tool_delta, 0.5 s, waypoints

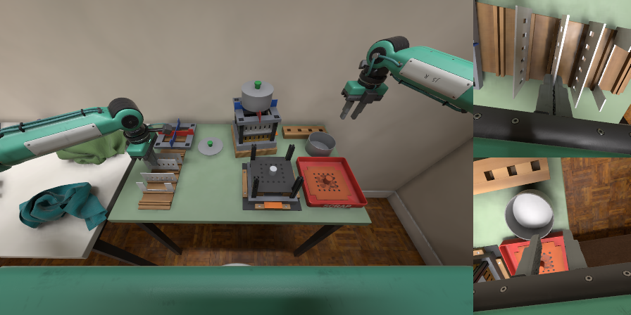R 413 389 525, 0 100 0, 100 0 -1, 30. L -302 496 392, 0 100 0, -2 0 -100, 1. Base. Head 0 50. Camera 574, 0 77 64, 100 0 0

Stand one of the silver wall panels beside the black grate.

R500501500500501500500 L566509413500500476499 B500500500 E502498
